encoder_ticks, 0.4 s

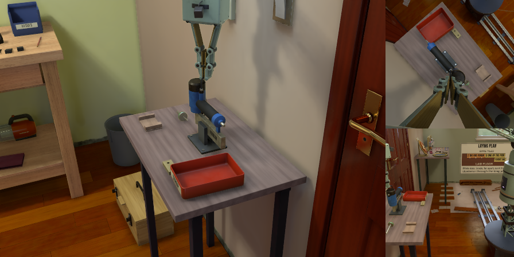R joints -22 64 45 1 72 -20, 1011 398 222, -2 1 -100, -67 75 2, 3. Torso joints 164. Base. Camera 538 -681 672, 32 81 -48, 92 -38 -3
1800,2781,2556,2059,2866,1817,3,164,0,0,2048

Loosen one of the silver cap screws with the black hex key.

1790,2769,2586,2056,2853,1454,0,164,0,0,2048
